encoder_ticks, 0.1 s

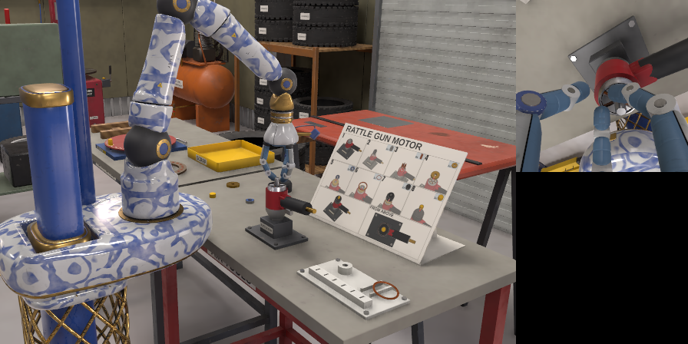R joints -23 12 -35 123 9 48 132, 410 -55 169, -1 1 -100, -86 -51 1, 21, tips 0 -23 147, 14 8 147, -15 8 147. Torso joints 588. Base. Camera -423 -1263 637, 51 81 -30, 85 -53 0
1789,2184,1650,3444,2155,2600,3545,21,0,-23,147,14,8,147,-15,8,147,588,0,0,2048

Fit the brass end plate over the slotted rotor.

1785,2174,1648,3438,2146,2613,3553,24,0,-21,147,17,10,147,-17,9,147,588,0,0,2048
